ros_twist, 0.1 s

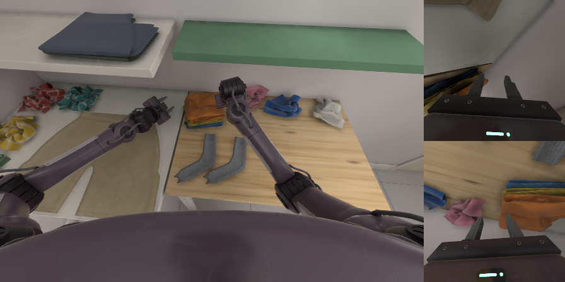R 631 -73 117, 54 -6 -84, -17 97 -18, 50. L 670 211 82, 87 -26 -41, 49 54 69, 45. Base. Head 0 58. Camera 125 2 621, 53 0 -85, 0 -100 0

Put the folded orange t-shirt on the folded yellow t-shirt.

right_twist: {linear: {x: -0.011, y: -0.061, z: -0.004}, angular: {x: -0.13, y: 0.03, z: 0.15}}
right_gripper: {position: 0.050}
left_twist: {linear: {x: 0.004, y: 0.016, z: -0.011}, angular: {x: -0.37, y: 0.28, z: 0.50}}
left_gripper: {position: 0.085}
cmd_vel: {linear: {x: 0.000, y: 0.000}, angular: {z: 0.00}}
head: {pan: 0.00, tilt: 0.00}
